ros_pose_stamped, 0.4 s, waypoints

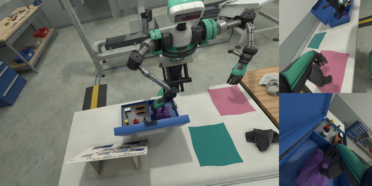R 484 -281 894, 0 -1 -100, -1 -100 1, 36, tips 15 21 124, 21 72 126, 4 72 125, -12 73 122, -27 75 110. L 382 291 988, 0 0 -100, -71 70 0, 44, tips 15 -17 124, 21 -76 125, 4 -76 125, -12 -77 122, -28 -79 109. Base. Camera 974 -364 1781, -62 -4 -78, 12 98 -14
right_pose: {position: {x: 0.4841, y: -0.2807, z: 0.8944}, orientation: {x: 1.000, y: -0.005, z: 0.001, w: 0.006}}
right_gripper: {position: 0.0362}
right_thumb: {thumb_x: 0.0153, thumb_y: 0.0212, thumb_z: 0.1243}
right_index: {index_x: 0.0213, index_y: 0.0724, index_z: 0.1255}
right_middle: {middle_x: 0.0037, middle_y: 0.0723, middle_z: 0.1253}
right_ring: {ring_x: -0.0125, ring_y: 0.0729, ring_z: 0.1218}
right_little: {little_x: -0.0271, little_y: 0.0749, little_z: 0.1095}
left_pose: {position: {x: 0.3819, y: 0.2907, z: 0.9882}, orientation: {x: 0.384, y: -0.923, z: 0.001, w: 0.001}}
left_gripper: {position: 0.0440}
left_thumb: {thumb_x: 0.0151, thumb_y: -0.0173, thumb_z: 0.1241}
left_index: {index_x: 0.0210, index_y: -0.0762, index_z: 0.1251}
left_middle: {middle_x: 0.0040, middle_y: -0.0763, middle_z: 0.1250}
left_ring: {ring_x: -0.0124, ring_y: -0.0765, ring_z: 0.1216}
left_little: {little_x: -0.0278, little_y: -0.0790, little_z: 0.1093}
base: {forward: 0.0000, left: 0.0000, turn_left: 0.000}

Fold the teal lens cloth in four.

right_pose: {position: {x: 0.4800, y: -0.2775, z: 0.9726}, orientation: {x: 1.000, y: -0.005, z: 0.001, w: 0.005}}
right_gripper: {position: 0.0360}
right_thumb: {thumb_x: 0.0154, thumb_y: 0.0211, thumb_z: 0.1243}
right_index: {index_x: 0.0212, index_y: 0.0725, index_z: 0.1255}
right_middle: {middle_x: 0.0038, middle_y: 0.0717, middle_z: 0.1256}
right_ring: {ring_x: -0.0125, ring_y: 0.0730, ring_z: 0.1218}
right_little: {little_x: -0.0271, little_y: 0.0751, little_z: 0.1095}
left_pose: {position: {x: 0.3819, y: 0.2909, z: 0.9883}, orientation: {x: 0.384, y: -0.923, z: 0.001, w: 0.001}}
left_gripper: {position: 0.0442}
left_thumb: {thumb_x: 0.0145, thumb_y: -0.0177, thumb_z: 0.1238}
left_index: {index_x: 0.0210, index_y: -0.0764, index_z: 0.1249}
left_middle: {middle_x: 0.0039, middle_y: -0.0767, middle_z: 0.1250}
left_ring: {ring_x: -0.0124, ring_y: -0.0767, ring_z: 0.1216}
left_little: {little_x: -0.0278, little_y: -0.0791, little_z: 0.1093}
base: {forward: 0.0001, left: 0.0000, turn_left: 0.000}
